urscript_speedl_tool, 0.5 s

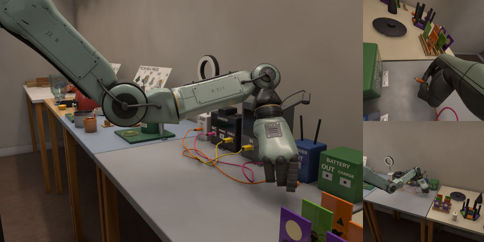R 243 312 663, 18 98 10, -15 13 -98, 0, tips 22 44 128, 25 66 130, 8 54 76, -14 52 68. Base. Camera 346, 0 22 98, 100 2 0

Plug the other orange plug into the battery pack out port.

speedl(in_tool([0.019, 0.018, -0.005, 0.57, -0.26, -0.79]), a=5)
rq_move(255)
set_thumb([0.002, 0.006, -0.005])
set_index([0.001, -0.005, -0.005])
set_middle([0.000, 0.000, 0.000])
set_ring([0.000, 0.000, 0.000])
set_base([0.000, 0.000, 0.000])
